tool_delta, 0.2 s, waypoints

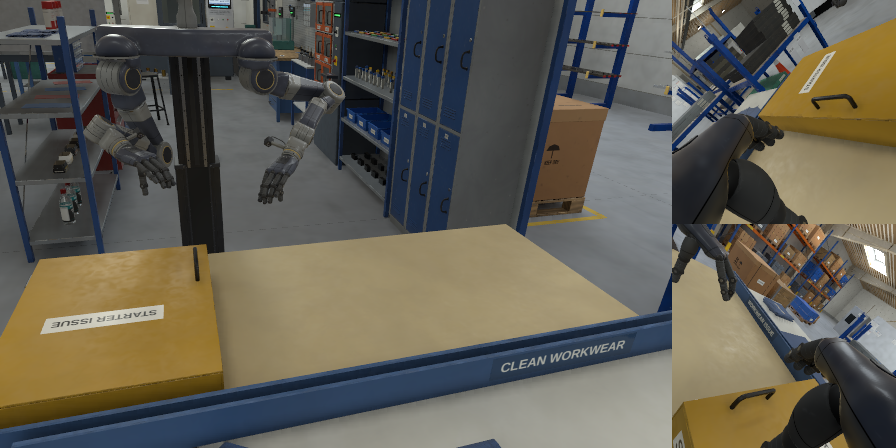R -489 507 1327, 37 91 -20, 80 -42 -43, 96, tips 15 -12 123, 21 106 124, 4 106 125, -13 107 122, -28 104 102. L -174 557 1401, -12 95 -28, 37 31 88, 96, tips 15 12 123, 21 -106 124, 4 -106 126, -12 -107 122, -28 -104 102. Base. Camera 809, 2 41 91, 100 -4 0

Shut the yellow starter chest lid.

done
